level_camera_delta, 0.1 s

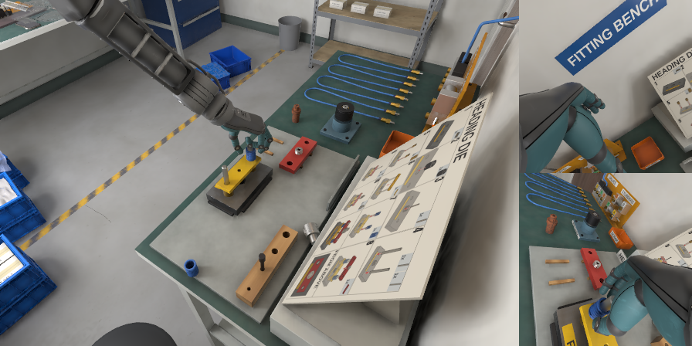R -40 545 587, 1 100 0, 98 -1 19, 37, tips 15 21 124, 24 73 125, 6 73 125, -10 41 65. L 320 161 683, 0 100 0, -83 0 56, 96, tips 15 12 123, 21 -106 124, 4 -106 125, -13 -107 122. Camera 658, -2 74 67, 100 3 0

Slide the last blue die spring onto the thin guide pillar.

R500494500500500500501t500500500i500500500m500500500r500500501 L500500500
